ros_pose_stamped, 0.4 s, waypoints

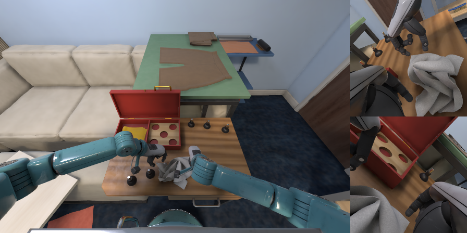R 382 -80 740, -1 0 -100, 100 -4 -1, 26, tips 15 18 124, 15 75 125, 6 43 74. L 376 79 745, -17 0 -99, -53 85 9, 19, tips 15 -23 124, 15 -70 125, 6 -44 74. Base. Head 0 50. Camera 148 0 1351, 64 0 -76, 0 -100 0
right_pose: {position: {x: 0.3818, y: -0.0804, z: 0.7397}, orientation: {x: -0.720, y: -0.694, z: 0.006, w: 0.003}}
right_gripper: {position: 0.0258}
right_thumb: {thumb_x: 0.0151, thumb_y: 0.0183, thumb_z: 0.1245}
right_index: {index_x: 0.0153, index_y: 0.0752, index_z: 0.1253}
right_middle: {middle_x: 0.0064, middle_y: 0.0432, middle_z: 0.0740}
left_pose: {position: {x: 0.3759, y: 0.0789, z: 0.7454}, orientation: {x: 0.277, y: -0.957, z: -0.023, w: 0.080}}
left_gripper: {position: 0.0192}
left_thumb: {thumb_x: 0.0149, thumb_y: -0.0231, thumb_z: 0.1241}
left_index: {index_x: 0.0155, index_y: -0.0705, index_z: 0.1253}
left_middle: {middle_x: 0.0064, middle_y: -0.0440, middle_z: 0.0742}
base: {forward: 0.0000, left: 0.0000, turn_left: 0.000}
head: {pan: -0.001, tilt: 0.871}

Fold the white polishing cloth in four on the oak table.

right_pose: {position: {x: 0.3821, y: -0.0819, z: 0.7163}, orientation: {x: -0.724, y: -0.689, z: 0.006, w: 0.005}}
right_gripper: {position: 0.0261}
right_thumb: {thumb_x: 0.0152, thumb_y: 0.0181, thumb_z: 0.1245}
right_index: {index_x: 0.0153, index_y: 0.0755, index_z: 0.1253}
right_middle: {middle_x: 0.0064, middle_y: 0.0432, middle_z: 0.0742}
left_pose: {position: {x: 0.3749, y: 0.0777, z: 0.7233}, orientation: {x: 0.281, y: -0.956, z: -0.022, w: 0.079}}
left_gripper: {position: 0.0188}
left_thumb: {thumb_x: 0.0151, thumb_y: -0.0230, thumb_z: 0.1241}
left_index: {index_x: 0.0154, index_y: -0.0706, index_z: 0.1253}
left_middle: {middle_x: 0.0063, middle_y: -0.0437, middle_z: 0.0738}
